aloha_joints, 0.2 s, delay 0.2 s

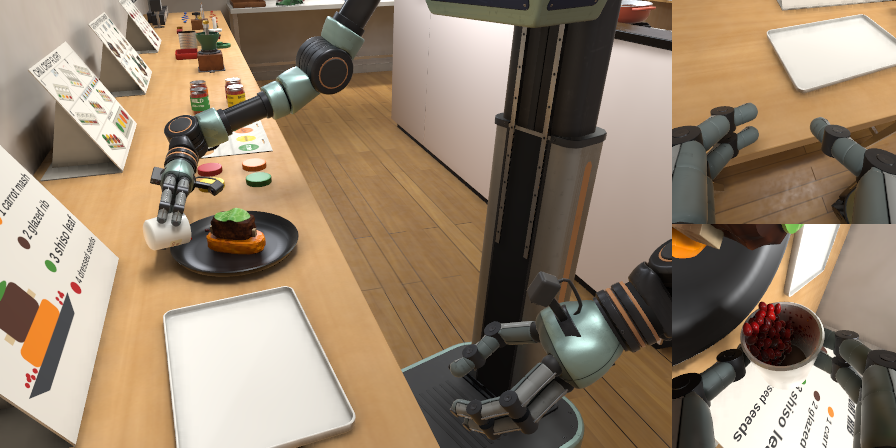R joints 25 11 49 83 -65 -119, 629 -152 874, 44 81 -37, -15 48 87, 48, tips 0 -33 145, 12 32 147, -12 32 146. L joints -23 55 92 113 -32 15, 471 410 898, 67 -47 -58, -57 -82 0, 46, tips 0 32 146, 12 -31 146, -12 -30 146. Torso joints 800. Base. Camera 784 698 1298, -44 -77 -46, -86 51 -2
[-0.404, 0.965, 1.600, 1.975, -0.553, 0.266, 0.36, 0.000, 0.032, 0.146, 0.012, -0.031, 0.146, -0.012, -0.030, 0.146, 0.436, 0.193, 0.850, 1.451, -1.134, -2.072, 0.38, 0.000, -0.033, 0.145, 0.012, 0.032, 0.147, -0.012, 0.032, 0.146, 0.800, 0.000, 0.000, 0.000]

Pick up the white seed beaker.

[-0.403, 0.964, 1.597, 1.977, -0.555, 0.264, 0.36, 0.000, 0.032, 0.146, 0.012, -0.031, 0.146, -0.012, -0.031, 0.146, 0.436, 0.196, 0.830, 1.495, -1.142, -2.153, 0.26, 0.000, -0.019, 0.142, 0.012, 0.021, 0.144, -0.012, 0.021, 0.144, 0.800, 0.000, 0.000, 0.000]
